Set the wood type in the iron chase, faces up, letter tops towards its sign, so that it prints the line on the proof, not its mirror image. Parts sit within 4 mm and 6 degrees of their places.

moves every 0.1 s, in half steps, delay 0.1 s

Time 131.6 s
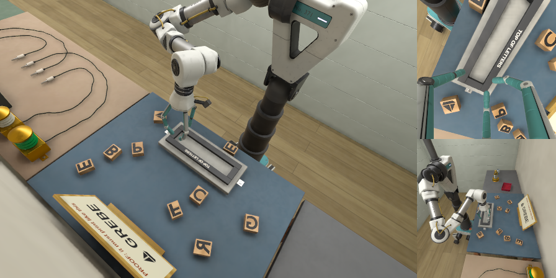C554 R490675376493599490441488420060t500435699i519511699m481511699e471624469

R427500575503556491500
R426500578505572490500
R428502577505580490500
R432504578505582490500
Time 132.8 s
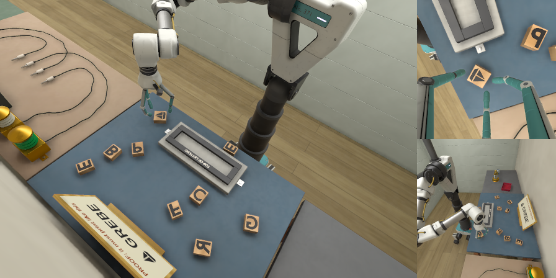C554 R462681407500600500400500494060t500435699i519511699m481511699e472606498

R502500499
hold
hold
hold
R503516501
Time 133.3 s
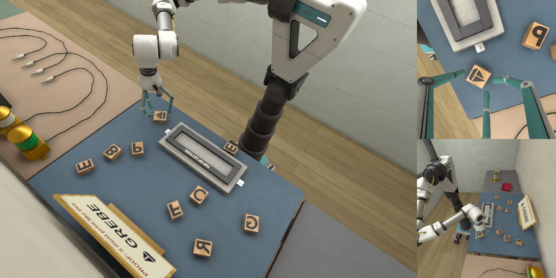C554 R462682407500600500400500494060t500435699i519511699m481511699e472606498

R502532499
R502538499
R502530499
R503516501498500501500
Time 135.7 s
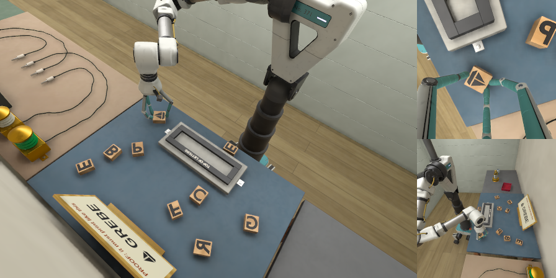C554 R462688407500600499400500494039t500447699i511507700m489507700e473609498

R512438490500496500500
R522422478498486501500
R542420455497464503500
R562430432495442506500e484520449
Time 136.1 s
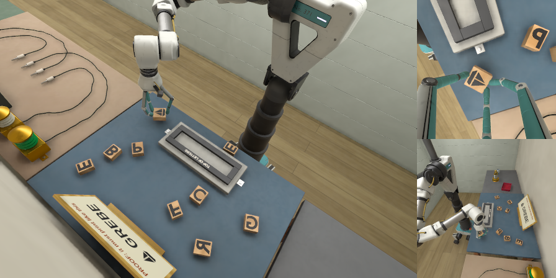C554 R463681406500600499400500492039t500447699i510507700m489507700e472607497

R580452414494426508500e485542427
R589472405495418510500e488552416
R595486403493414513500
R598492404495414512500
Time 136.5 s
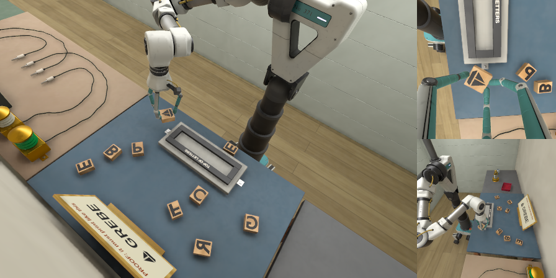C554 R473672393497600495410495457039t500447699i510507700m489507700e469613486

R591498410495428510500
R580504422496446508500
R560512443497468505500
R539516465499484503500
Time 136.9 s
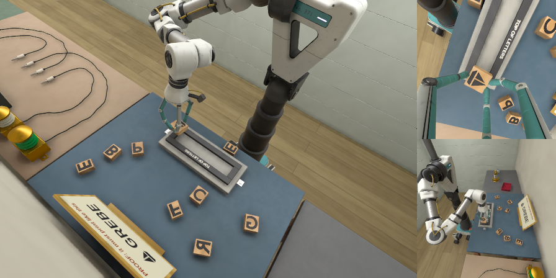C554 R488672378494599491436489424039t500447699i510507700m489507700e470622470

R522514483
R510508493
hold
hold
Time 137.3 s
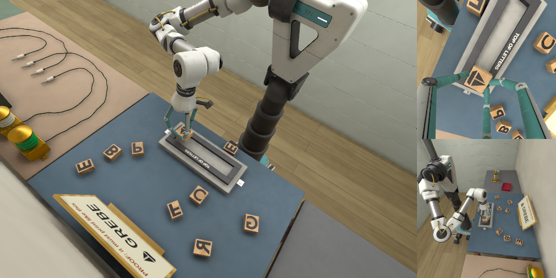C554 R492674373493599490441488420039t500447699i510507700m489507700e471625465

hold
hold
R503512501
R501524502
R501528502501500502500
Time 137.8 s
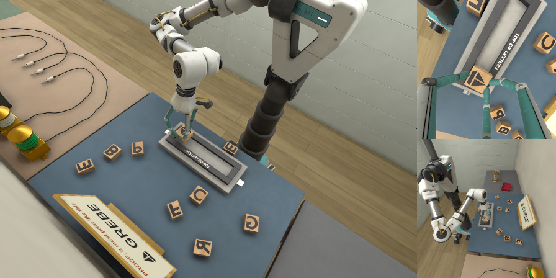C554 R492675373494599490441488420039t500447699i510507700m489507700e471625465

R501524502
R503514503
R505508503503498497500
R502506499510500493500
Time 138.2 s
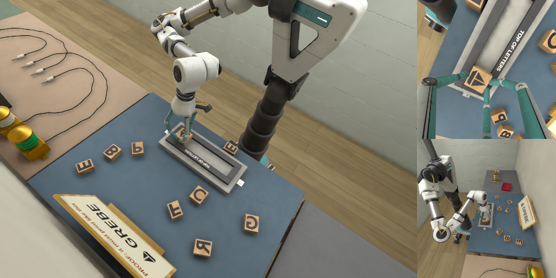C554 R492679374493599490441488420039t500447699i510507700m489507700e472627466

R496508495515500489500
R494512495515500489500
R495514497512500492500
R498514501
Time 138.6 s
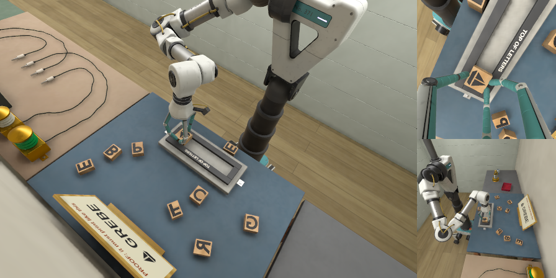C554 R491681374498600496441496419039t500447699i510507700m489507700e472627463

R498512501
hold
hold
hold
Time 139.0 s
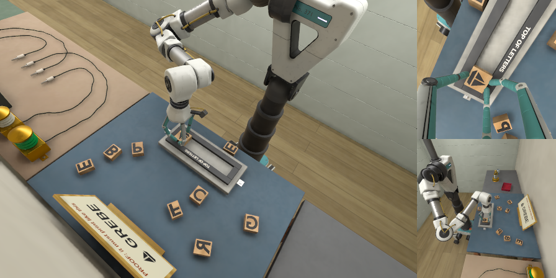C554 R491683374500600500441499419039t500446699i510507700m490507700e472627462

Rt500491500i503502500m497502500
Ri503502499m497502499
Rt500491500
Rt500492500i504502500m496502500
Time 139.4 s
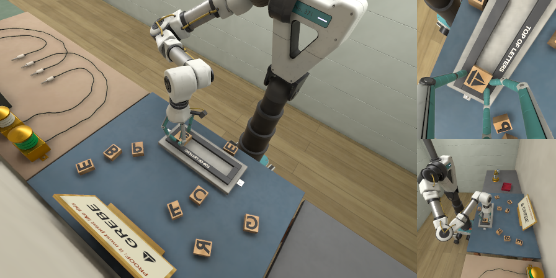C554 R491684374500600500441500419048t500439700i512508699m488508699e472627462

Rt500497500i505503501m495502501
R504498499i505503501m495502501
Rm496502500
Rt500501500i502500500m496502500
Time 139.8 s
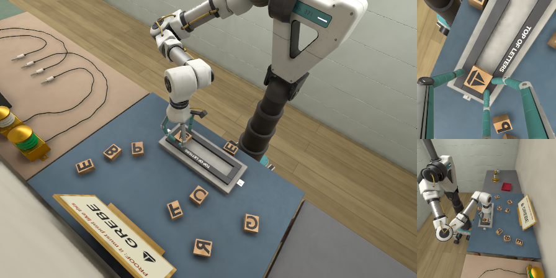C554 R491684374500600500441499419058t500434700i518511700m483510700e472627462

Ri501500500m496502499
Rm499501500
Ri501500500
Rm501499501
Rm501499500
Rm501499500
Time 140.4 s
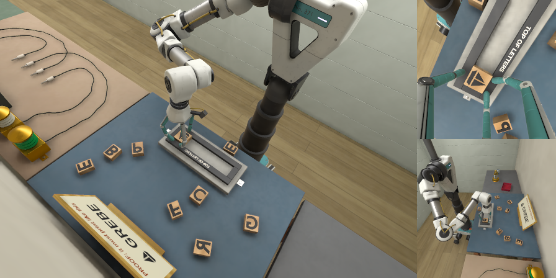C554 R491684374500600500441499419060t500435700i519511700m480512700e472627462

R502490499m502499500e490486503
R501474497m501499500e479470498
R513462481500496500500e474466479
R535456458500492500500m499500500e475466447
R560462431500474500500e474460412
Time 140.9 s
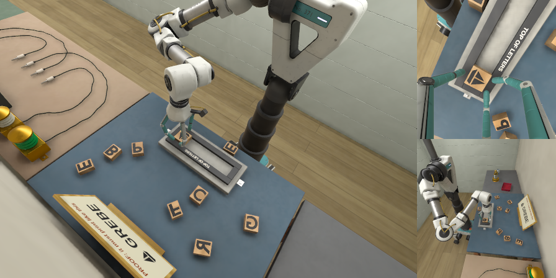C554 R491681373500600499441499419059t500435700i519511700m482511700e470624461

R579472410500452500500e479460387
R586484406500430500500e492472381
R586492414500416500500e504482387
R580496427500410500500
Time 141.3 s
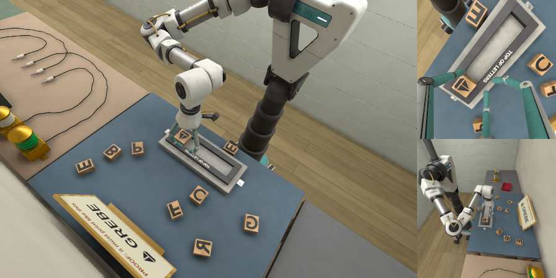C554 R501676361500600500460500408060t500435700i519511700m481511700e467619443

R572496437500406500500
R569498445500406500500
R565498448500406500500
R564498450500406500500
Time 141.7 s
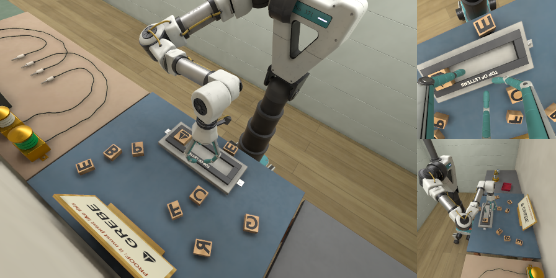C554 R513676349500600500511500401060t500435700i519511700m481511700e469617428

R563498455500404500500
R561498455500404500500
R562498457500404500500
R561498460500406500500
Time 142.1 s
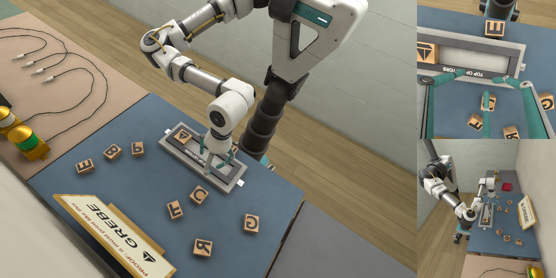C554 R523676342500600500560500420060t500435700i519511700m481511700e472615416

R559498460499406498500
R555498462499406498500
R552498465500404500500
R549498463500404500500
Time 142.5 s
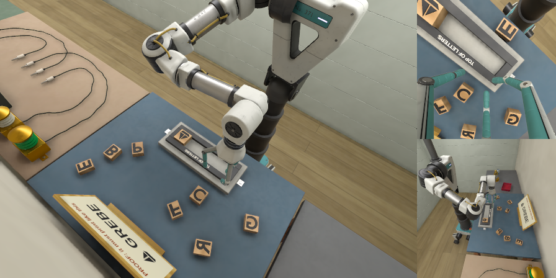C554 R532676335500600500592500461060t500435700i519511700m481511700e476611406

R549498463498404501500
R547496462498406501500
R545498465500406500500
R541498464500406500500
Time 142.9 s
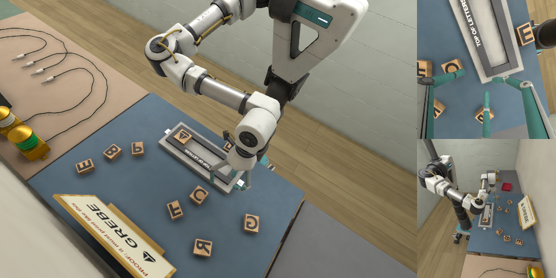C554 R540676329500600500599500514060t500435700i519511700m481511700e480607397

R540498462500404500500
R537498459500404500500
R537498457500404500500
R543498449499406498500
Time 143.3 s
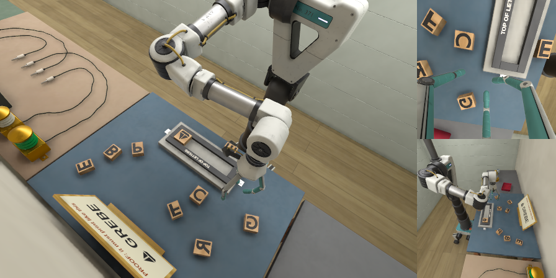C554 R546676323500600501578500562060t500435700i519511700m481511700e484603389

R549500436499406498500
R555508428498416501500e562492445
R556518426498434501500
R550528440498456501500
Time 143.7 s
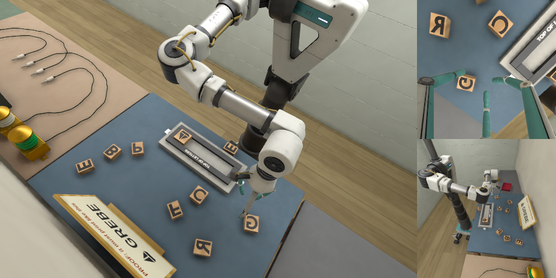C554 R553676313500600501537499593060t500435700i519511700m481511700e492599381

R534530460
R519526479
R508518491498496501500
hold
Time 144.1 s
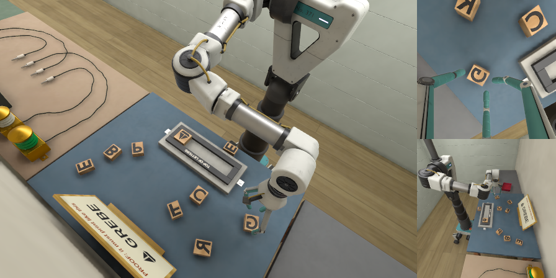C554 R559681305500600500519500598060t500435700i519511700m481511700e500601375

hold
R503500501
hold
hold
hold
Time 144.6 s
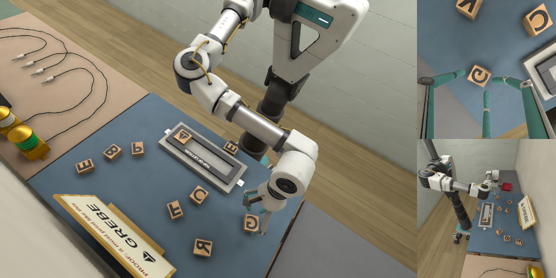C554 R559682305500600500518500598060t500435700i519511700m481511700e501601375

hold
R501500502
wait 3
R501516502
R499530504
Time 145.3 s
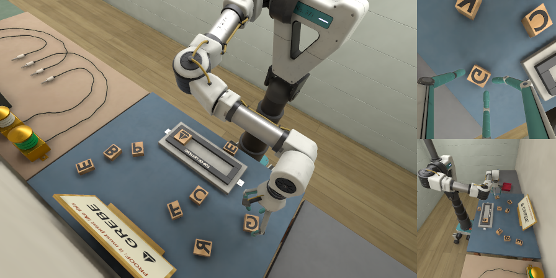C554 R559683305500600500518500598060t500435700i519511700m481511700e501601375

R499536504
R501528502
hold
hold
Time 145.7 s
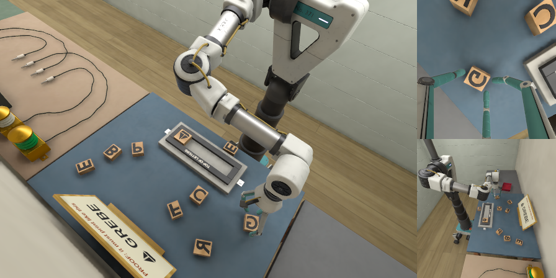C554 R559688305500600500518500598060t500435700i519511700m481511700e501604376

hold
R503500501
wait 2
Rt500509501i497498501m504498501
hold
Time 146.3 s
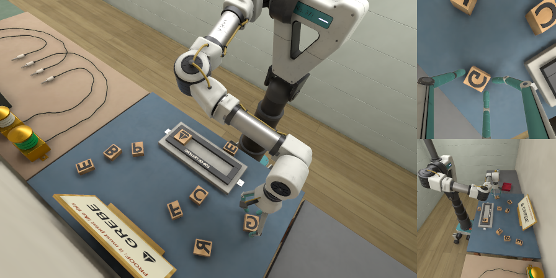C554 R559689305500600500518500598059t500435700i519511700m481511700e501604376

Rt500509500i496498500m504498500
Rt500509500i495497499m506497499
Ri495497499m506497499
Rt500509500i495497500
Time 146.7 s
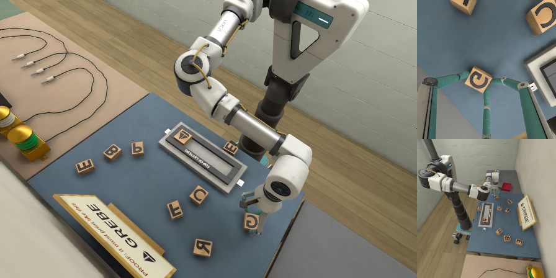C554 R559689305500600500518500598044t500447700i514509700m487509700e501604376

Rt500509500m504495499
Ri496495499m504493498
Rt500509500i495493498m504491498
Ri496491497
Ri496491497m504491497
hold
